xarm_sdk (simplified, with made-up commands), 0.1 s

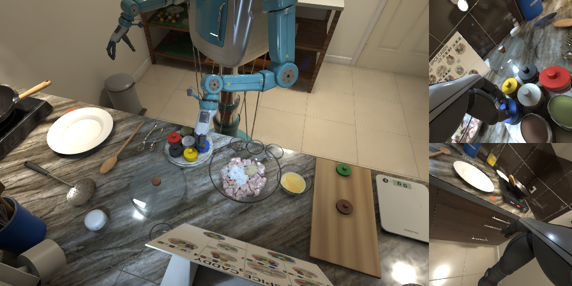R 382 -405 103, 0 0 -100, 100 0 0, 96, tips 15 -12 123, 21 106 124, 4 106 125. L 396 311 69, 0 0 -100, -76 -64 0, 10, tips 15 -33 125, 24 -57 125, 7 -59 126. Base. Camera 724 812 796, -38 -50 -78, -79 62 -1
right.set_servo_cartesian([382.4, -405.2, 102.9, -180.0, 0.1, 90.0])
right.set_gripper_position(850)
right.move_thumb(15.0, -12.0, 123.1)
right.move_index(21.2, 105.6, 124.3)
right.move_middle(4.0, 106.3, 125.3)
left.set_servo_cartesian([395.6, 311.3, 69.4, 180.0, -0.1, -49.9])
left.set_gripper_position(88)
left.move_thumb(14.6, -32.9, 124.9)
left.move_index(24.5, -56.6, 125.4)
left.move_middle(6.5, -59.0, 126.2)
base.move(0.0, 0.0, 0.0)

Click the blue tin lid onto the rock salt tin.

right.set_servo_cartesian([382.2, -405.0, 102.8, -180.0, 0.1, 90.0])
left.set_servo_cartesian([395.7, 311.7, 69.3, 180.0, -0.1, -49.9])
left.set_gripper_position(130)
left.move_thumb(14.7, -29.4, 124.9)
left.move_index(24.5, -60.6, 125.4)
left.move_middle(6.5, -63.5, 126.1)
